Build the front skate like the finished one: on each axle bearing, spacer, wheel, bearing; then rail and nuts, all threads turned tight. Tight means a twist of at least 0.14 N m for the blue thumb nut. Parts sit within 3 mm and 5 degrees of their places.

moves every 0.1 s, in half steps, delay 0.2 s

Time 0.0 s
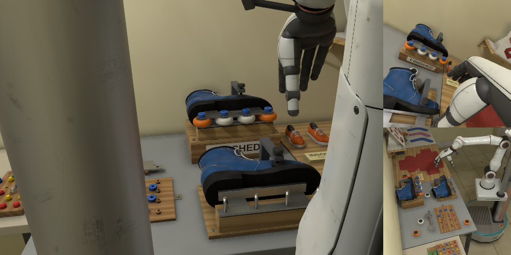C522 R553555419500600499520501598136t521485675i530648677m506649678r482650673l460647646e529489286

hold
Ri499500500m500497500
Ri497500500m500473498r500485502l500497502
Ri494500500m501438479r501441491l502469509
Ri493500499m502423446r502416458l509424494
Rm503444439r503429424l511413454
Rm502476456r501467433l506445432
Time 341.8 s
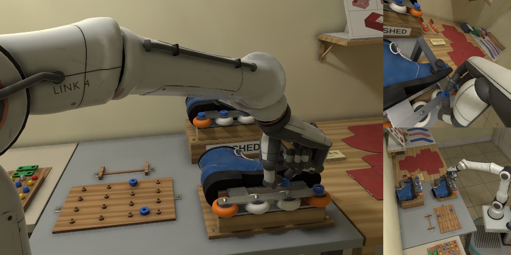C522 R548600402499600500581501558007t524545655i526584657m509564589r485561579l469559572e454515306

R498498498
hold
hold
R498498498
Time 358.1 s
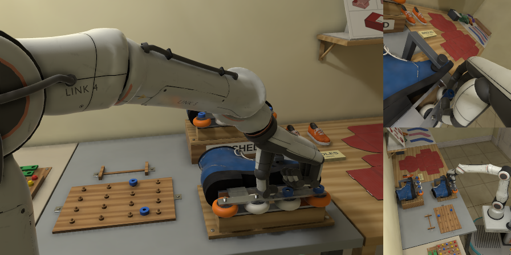C522 R548607402500600500592500539014t525543654i525595658m509562605r486557594l470555585e455515308

R518500529i500498499
R491498538
R470498524
R463502497t503505499i500501500
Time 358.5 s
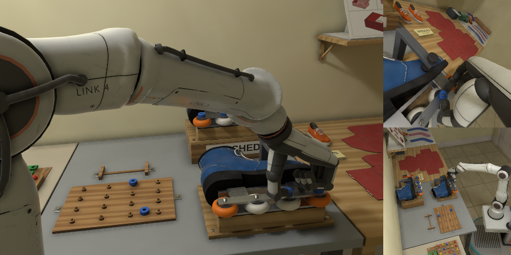C522 R553607401499600500592501539016t522539655i525591656m509562605r486557594l470555585e458516311

R480500469t501502500
R507496460
R530500474i500495499
R537502501t499499500i500494499
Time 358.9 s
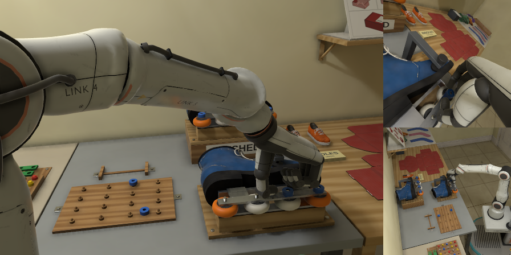C522 R548607402500600500592500539015t525543654i525595657m509562605r486557594l470555585e455515308

R519500529i500497500
R491498538i500499500
R469498522t503504500
R461502499t504506500i500501500
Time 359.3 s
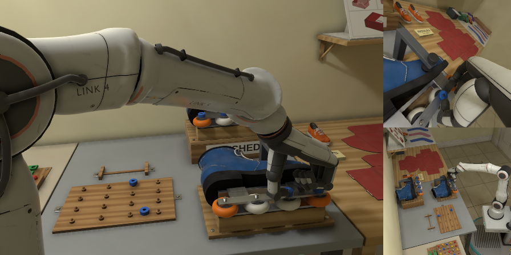C522 R553607401499600500592501539016t522539655i525591657m509562605r486557594l470555585e458516311

R474500489t502502500
R489498496t500500499
R498500498t499499500i500497499
Ri500496498
